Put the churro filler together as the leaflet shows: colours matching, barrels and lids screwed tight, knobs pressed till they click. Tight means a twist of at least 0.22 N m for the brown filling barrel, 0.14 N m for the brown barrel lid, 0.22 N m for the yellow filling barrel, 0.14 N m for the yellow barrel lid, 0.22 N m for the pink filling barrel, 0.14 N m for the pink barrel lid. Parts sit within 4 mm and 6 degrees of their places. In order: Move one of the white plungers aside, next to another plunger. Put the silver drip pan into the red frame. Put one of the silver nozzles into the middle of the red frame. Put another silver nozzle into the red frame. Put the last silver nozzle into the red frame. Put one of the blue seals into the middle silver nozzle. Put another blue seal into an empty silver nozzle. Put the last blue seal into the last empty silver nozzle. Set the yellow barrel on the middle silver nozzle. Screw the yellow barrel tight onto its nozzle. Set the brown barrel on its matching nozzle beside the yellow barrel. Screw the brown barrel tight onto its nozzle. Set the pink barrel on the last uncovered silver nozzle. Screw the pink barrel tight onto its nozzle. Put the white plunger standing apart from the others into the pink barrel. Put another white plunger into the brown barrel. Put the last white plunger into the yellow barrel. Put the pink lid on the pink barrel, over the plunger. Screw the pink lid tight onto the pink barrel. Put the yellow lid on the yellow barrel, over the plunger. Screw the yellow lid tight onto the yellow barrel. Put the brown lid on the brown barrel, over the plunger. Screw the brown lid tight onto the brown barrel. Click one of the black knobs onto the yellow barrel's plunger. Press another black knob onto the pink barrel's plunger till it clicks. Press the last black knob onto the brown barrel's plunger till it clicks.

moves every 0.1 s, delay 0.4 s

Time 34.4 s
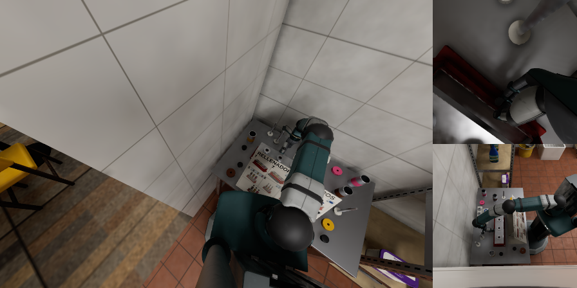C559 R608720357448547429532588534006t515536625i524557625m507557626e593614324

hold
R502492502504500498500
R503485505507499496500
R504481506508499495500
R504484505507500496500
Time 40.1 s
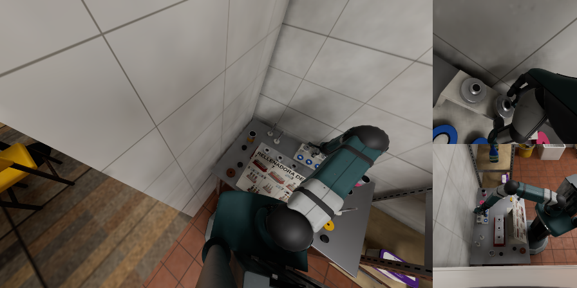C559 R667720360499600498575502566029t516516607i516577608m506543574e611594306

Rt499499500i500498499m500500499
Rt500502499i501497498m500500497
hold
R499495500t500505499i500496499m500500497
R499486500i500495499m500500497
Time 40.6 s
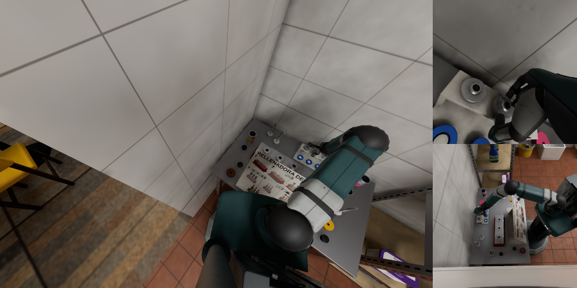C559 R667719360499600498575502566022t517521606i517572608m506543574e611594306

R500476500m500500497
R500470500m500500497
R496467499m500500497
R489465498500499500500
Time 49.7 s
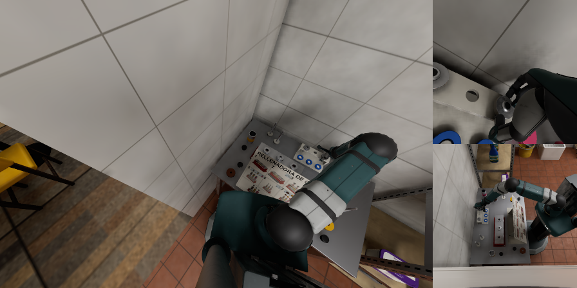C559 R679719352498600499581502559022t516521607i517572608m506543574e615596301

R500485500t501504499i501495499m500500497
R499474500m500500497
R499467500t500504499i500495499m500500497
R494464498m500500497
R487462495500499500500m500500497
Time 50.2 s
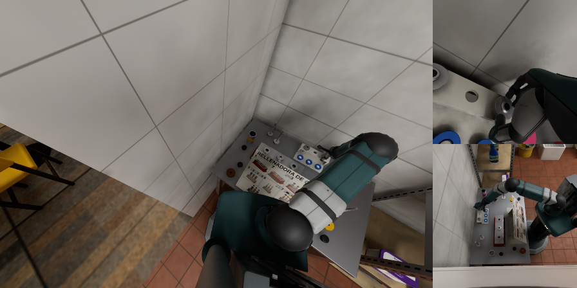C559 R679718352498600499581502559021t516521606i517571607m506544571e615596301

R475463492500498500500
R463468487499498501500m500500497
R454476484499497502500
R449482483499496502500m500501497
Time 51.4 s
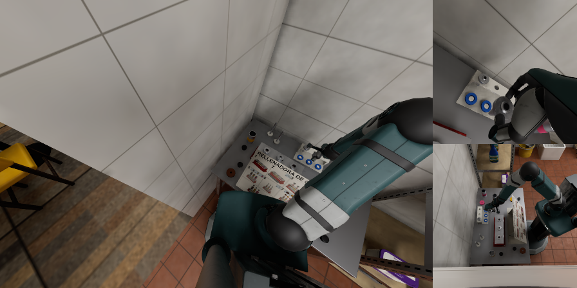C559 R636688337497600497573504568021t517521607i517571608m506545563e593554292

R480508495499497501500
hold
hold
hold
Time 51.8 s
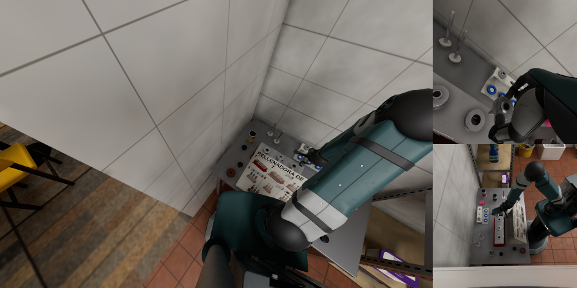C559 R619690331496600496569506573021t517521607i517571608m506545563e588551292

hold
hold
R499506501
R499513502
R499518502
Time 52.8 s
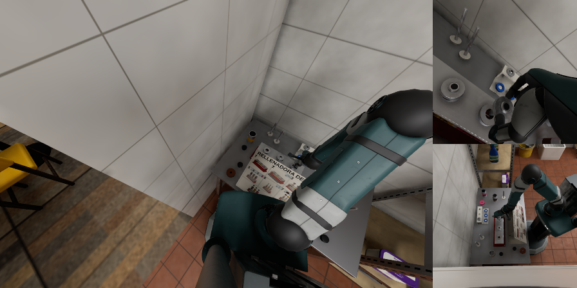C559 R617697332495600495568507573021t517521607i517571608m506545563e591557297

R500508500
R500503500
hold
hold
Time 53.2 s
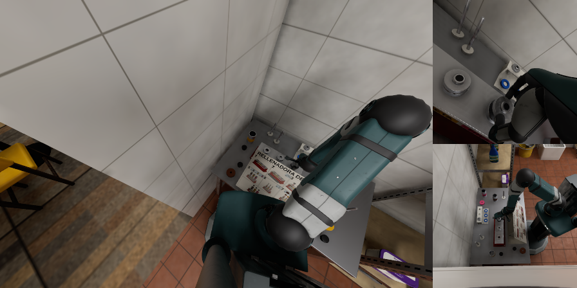C559 R617705331495600495568507573021t517521607i517571608m506545563e594563301

Rt500502499i501497499
Rt500500501i500499500
Rt500498500i500502500
Rt499495500i499505500
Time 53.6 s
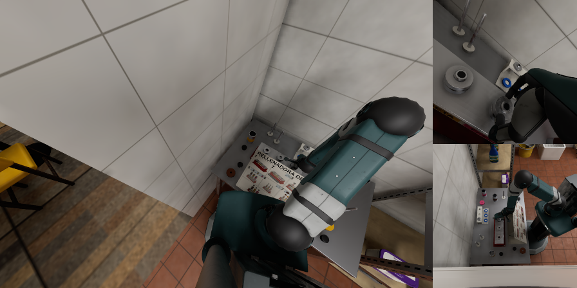C559 R617706331495600495568507573021t517521607i517571608m506545563e595564302

Rt499493501i499508500m500499503
Rt499496500i499506499m500500506
Rt500499500i500503500m500500506
Rm500500506
Ri500499500m500499505
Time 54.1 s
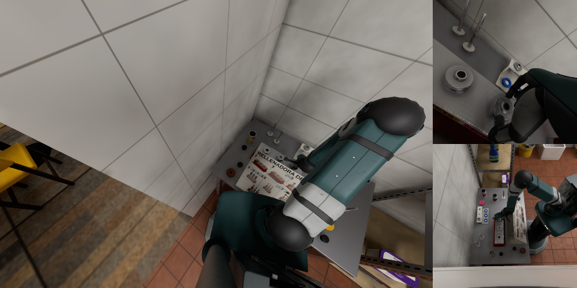C559 R617706331495600495568507573028t516517607i516575608m506544564e595564302

Rm500499504
hold
hold
R500491501
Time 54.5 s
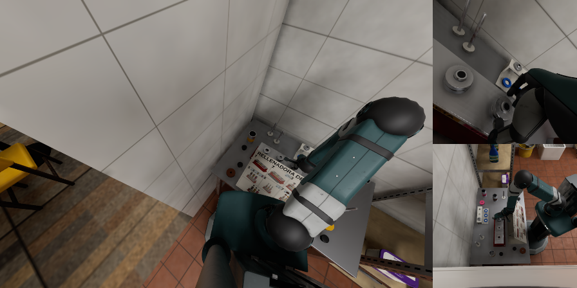C559 R617706331495600495568507573031t516516607i516578608m506544572e595564302

R503483503
R513485513501501500500
R524493525502503501500
R532501534502504501500
R535504537502504501500
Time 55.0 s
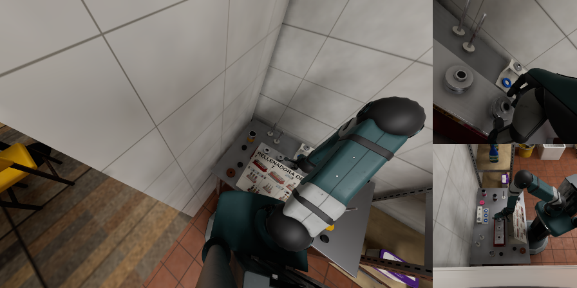C559 R617704332496600495568506573030t516516607i516578608m506543574e593561300

R536506536503504501500
R536507536504506501500
R536511534505508501500
R535515532506509502500
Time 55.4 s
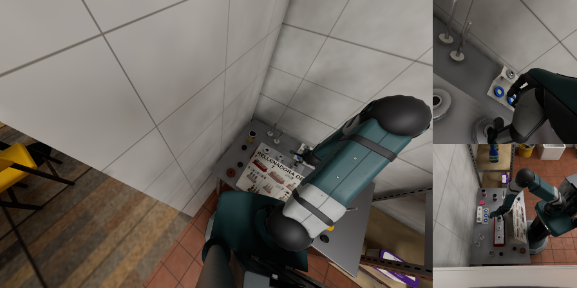C559 R625701340494600497570506571030t516516607i516578608m506543574e594562301

R533516530506509502500
R530515527505507501500
R523511521504504500500
R516508515503503500500
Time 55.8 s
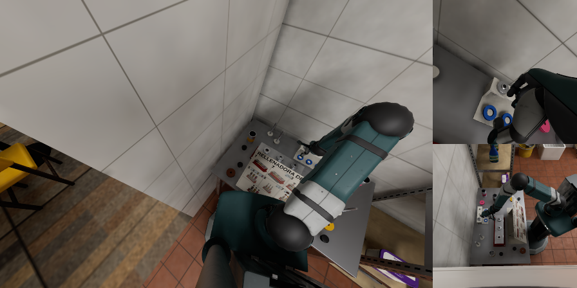C559 R640705355492600502575504565030t516516607i516578608m506543574e599572305

R509504508
hold
hold
hold
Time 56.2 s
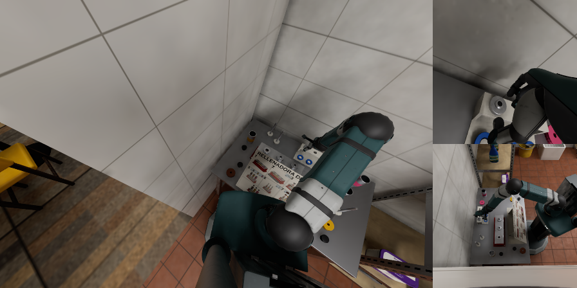C559 R653711368490599510582502558030t516516607i516578608m506543574e604585309

hold
R500508499
R501515499
R501519500
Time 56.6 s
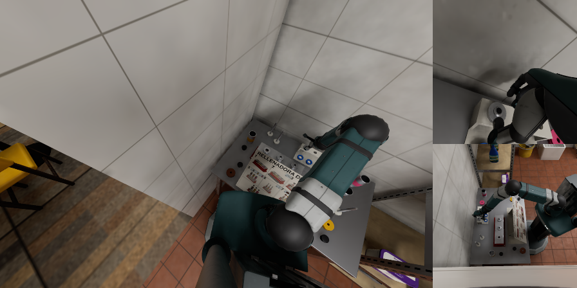C559 R654712369490599511582502557030t516516607i516578608m506543574e604586309

R500518500
R500511500
hold
hold
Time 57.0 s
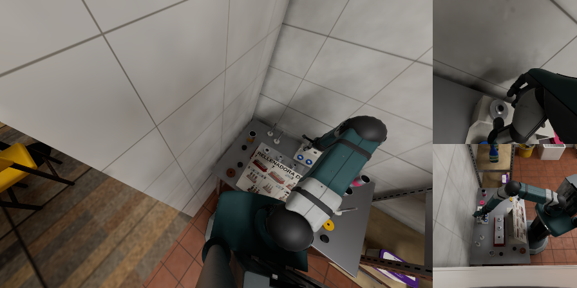C559 R654716369490599511582502557030t516516607i516578608m506543574e605590310

hold
R500500500t501504499i501495500
hold
Rt501506500i501495500
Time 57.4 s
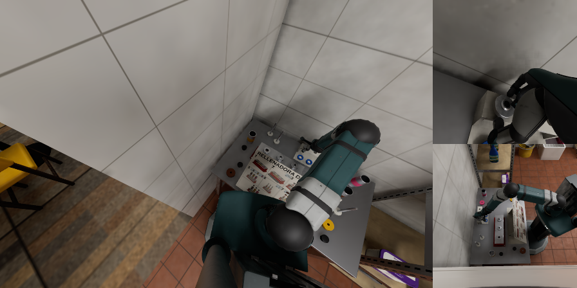C559 R654719369490599511582502557030t516516607i516578608m506543574e606593311

Rt500504500i500495500
Ri500495500
Rt499498500i500499500
Rt500500499i501498498m500500499
Rt500502499i501496498m500500497
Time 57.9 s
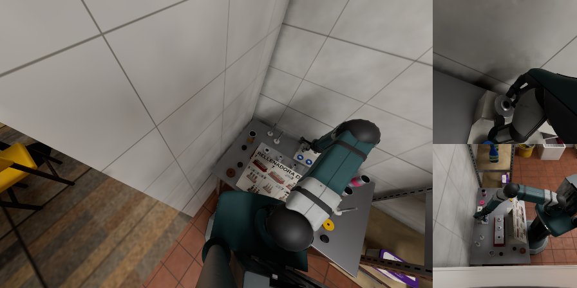C559 R654719369490599511582502557022t517521607i517573608m506543574e606593310

R499495499
R499485499t500504499i500495499m500500497
R499475500m500500497
R499469500t500504499m500500497
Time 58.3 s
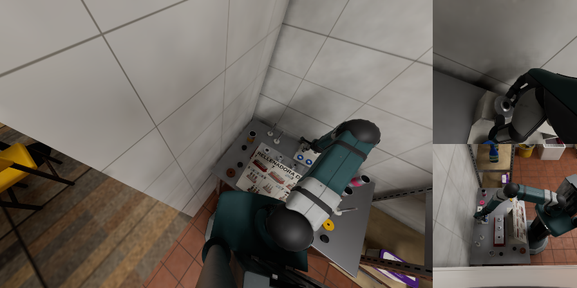C559 R654719369490599511582502557022t516520607i517571608m506543574e606593310

R495465499i501495499m500500497
R487463498500499500500m500500497
R475465497499497500500
R463470496499495501500m500500497
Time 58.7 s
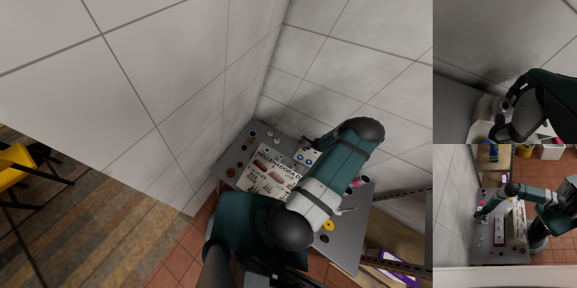C559 R654712369490599511582501557021t517521607i517571608m506543569e604585309

R453477494499494501500
R448482493499493501500
R445486493499492501500m500501499
R444489494499492501500
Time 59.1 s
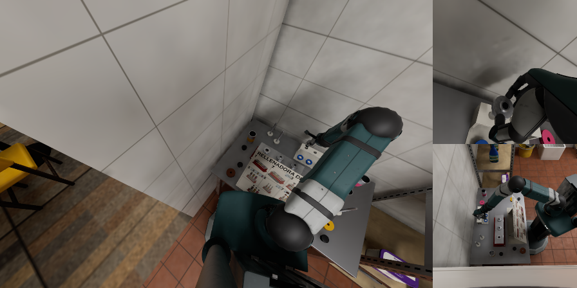C559 R647698368490599511581501559021t517521607i517571608m506543566e597571306

R443492494498491502500
R443493494498491502500
R444494494499490501500
R444496494499490501500
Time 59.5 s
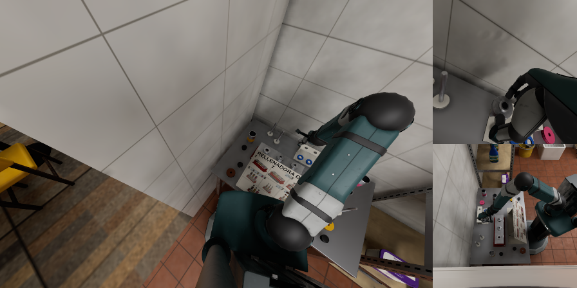C559 R629691365489599509575502566021t517522607i517570608m506544564e589562304

R446500495499490501500
R448504495499490501500
R456506496499491501500
R466508497499493501500
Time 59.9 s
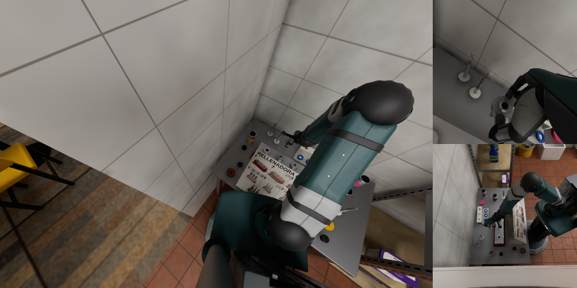C559 R604688361487599506565504576021t517522607i517570608m506544563e577554304

R478507498
R489504500500498501500
hold
hold
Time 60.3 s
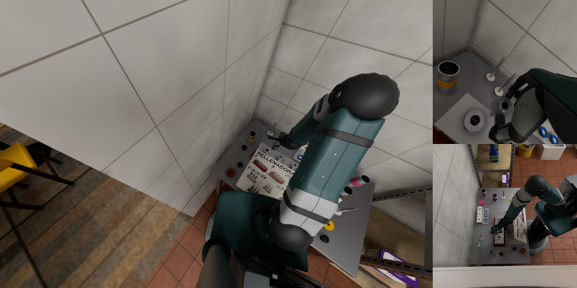C559 R585689359486599502554506584021t517522607i517570608m506544563e570553306

hold
hold
R500506501
R500513502
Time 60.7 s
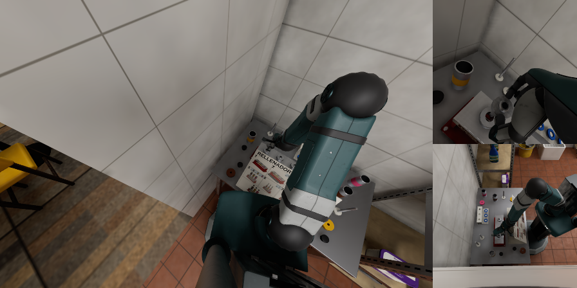C559 R581691359485599502552506585021t517522607i517570608m506544563e569553307

R500518501
R501520500
R501521499
R501520499
R501517499
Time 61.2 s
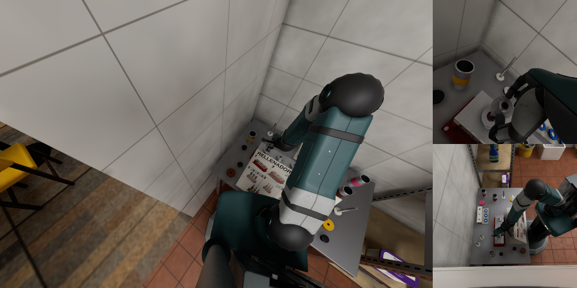C559 R581694359485599502552507585021t517522607i517570608m506544563e569555309

R501514499
R501508499
hold
R500502500500500500500
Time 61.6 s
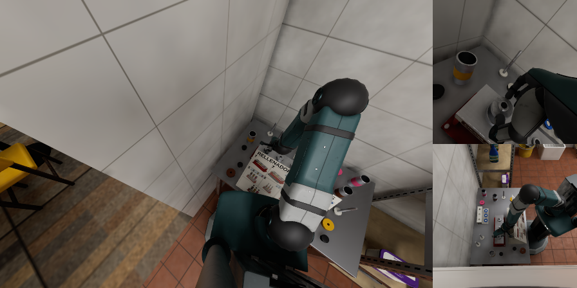C559 R581703359485599502552507585021t517522607i517570608m506544563e572564316

hold
hold
Rt500501500i500499500
Rt500499500i500501500
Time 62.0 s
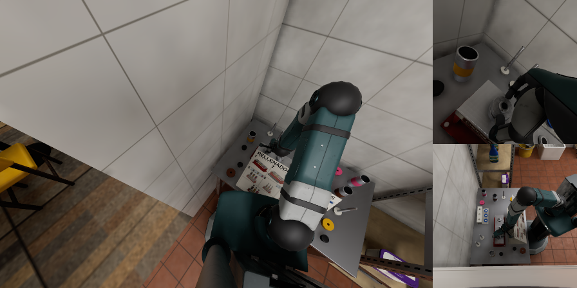C559 R581705359485599502552506585021t516521607i517570607m506544563e572565317

Rt500496500i500503500
Rt499494500i500505500
Ri499508500m500499505
Ri499505500m500499507
Rm500499507
Rm500500506
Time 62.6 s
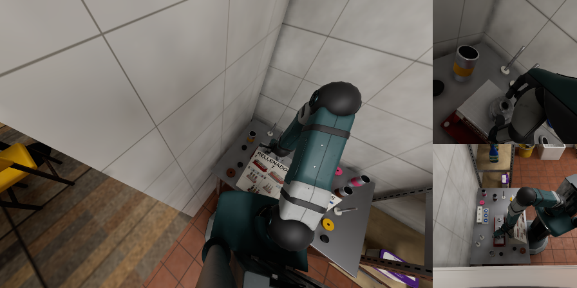C559 R581706359485599502552506585024t516519607i517572607m506544563e572566317

Rt500501500
Rm500501503
hold
hold
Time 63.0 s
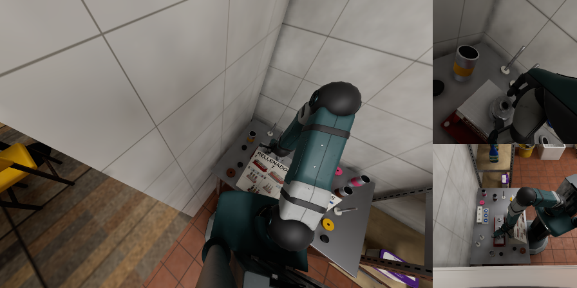C559 R581706359485599502552506585030t515515607i516578607m506543571e572566317

R500490500
R500480500
R500475500
R500478499
R500486500
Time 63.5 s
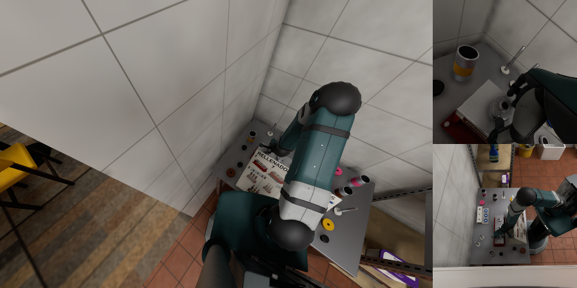C559 R581706359485599502552506585030t515516607i516578607m506544574e572565316

hold
hold
hold
Rt501499501i500501503m500500501
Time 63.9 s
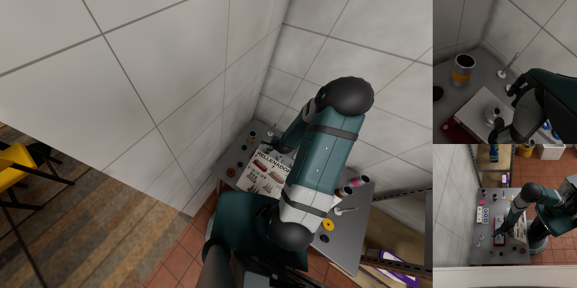C559 R581697359485599502552506585030t515516607i516578607m506544574e570558312

Rt502495508i500507511m499501512
Rt502486515i502517517m499514535
Rt498478514i504523513m499537546
Rt499478507i507518505m501557536
Rt499487502i504506501m501548516
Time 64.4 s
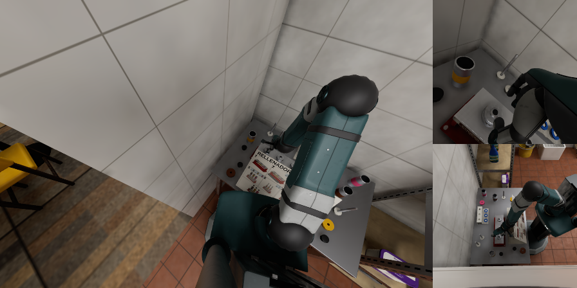C559 R581696359485599502552506585031t516516608i516579609m506544575e570557311

Rt500495500i504503500m501528502
Rt499498500
hold
R502495500500501500500t500512501i500489501m500489500
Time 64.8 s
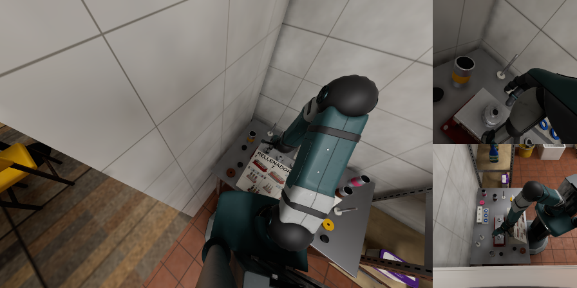C559 R581696359485599502552506585081t516494624i520603625m505578623e570557311

R506487498500502500500t500513501i500488500
R517483495501506501500t500513501i500489500m500488500
R533484491501511501500i500491499m501488500
R545489488501514501500i500488500m501488500
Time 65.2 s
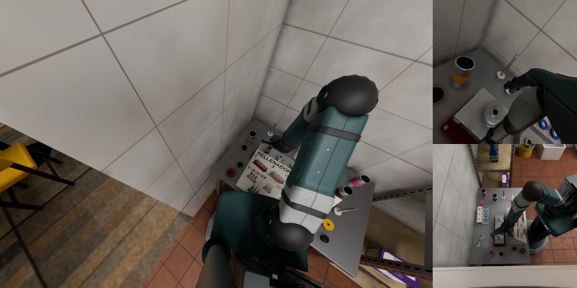C559 R581696359485599502552506585096t515488623i524604625m506605625e570557310

R552494486502516501500t500502498m500489500
R555498485503517501500t500508499i500495500m500495500
R556499484503518501500t500510500i500498500m500497500
R556500483502517501500t500502500i500497500m500497499
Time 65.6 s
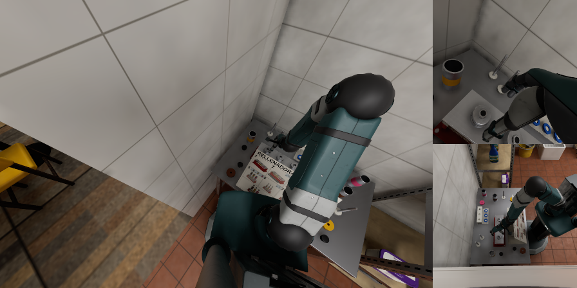C559 R591689356484599505561506579069t515504626i524588625m506588626e574552304

R556501483502516501500t500503500i500499500m500499500
R555504484502515501500t500503500i500498500m500498500
R554508484503515501500t500509499i500496499m500496499
R551514484503514500500t500502500i500501500m500501500
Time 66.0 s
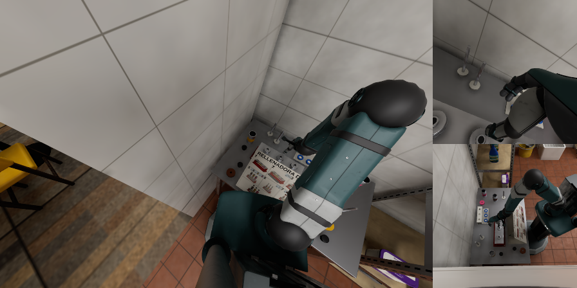C559 R609688352484598512576505564055t515510624i524580625m507581626e582553300

R549519485502512500500t500499500
R545523486502511500500
R541527487502510500500m500501500
R536531488502509500500
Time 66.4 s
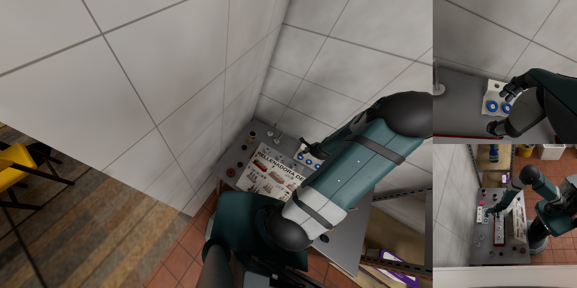C559 R631690346485597518589505546048t515515624i524577625m507578625e592557296

R533534489502508500500
R531535490502507499500
R529534490502506499500
R526530491501505500500
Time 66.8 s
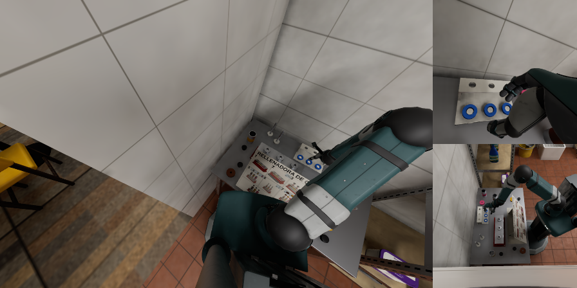C559 R649699341487596524595505531051t515514624i524579625m507580625e603566295

R520524493501504500500
R513515495501503499500
R506507497
hold
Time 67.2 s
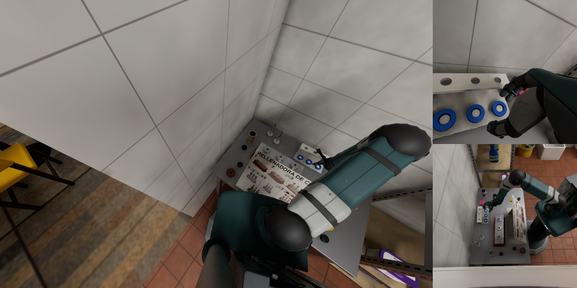C559 R662713337490596527598504521051t515514624i524579625m507580625e613581295

R500500500500500500500
hold
hold
R502506503
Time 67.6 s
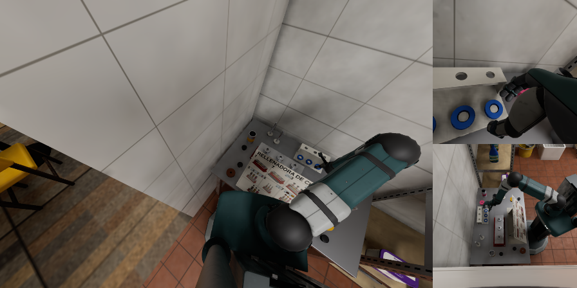C559 R668720336491595529598504517051t515514624i524579625m507580625e617588295

R504513507
R504518507500499500500
R503517505
R501510502
R500504500
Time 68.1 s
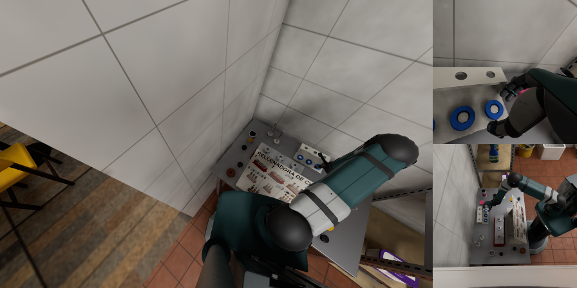C559 R669723337491595529598504517051t515514624i524579625m507580625e617591296

hold
hold
Rt500505500i500495500m500495500
hold
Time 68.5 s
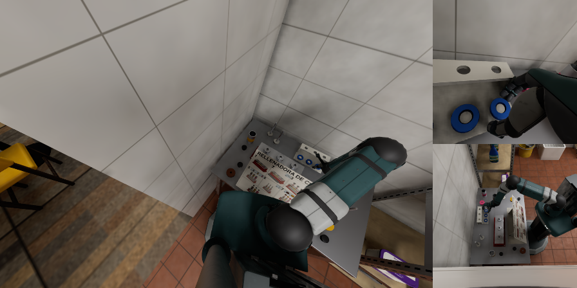C559 R670727338491595529598504518051t515514624i524579625m507580625e618596296

Rt500505500i500495500m500495500
Rt500504500i500495500m500495500
Rt500504500i500495500m500495500
Rt500504500i500495500m500495500
Rt500501500i500499500m499500500
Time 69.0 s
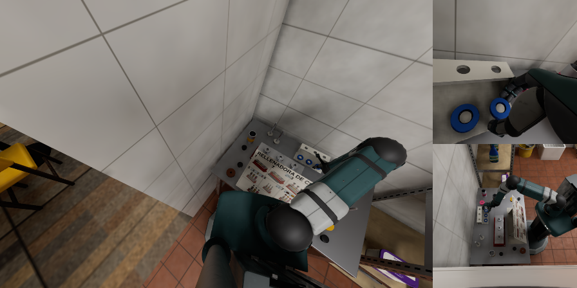C559 R670727338491595529598504518044t515517624i524576625m507576625e618596296

Rt500504499i500498499m500498499
Rt501510498i499496499m500496499
Rt501513497i499493498m500494498
R500498500
R499491498t501512498i499492499m500493498
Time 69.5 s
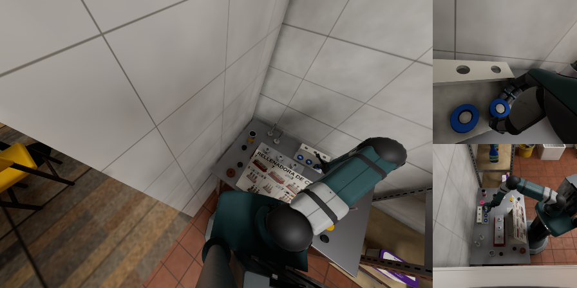C559 R670727338491595529598504518036t515521625i524571626m506571626e618596296

R496481496i499493499
R489473496
R481468497500499500500m500494499
R472462500500497501500
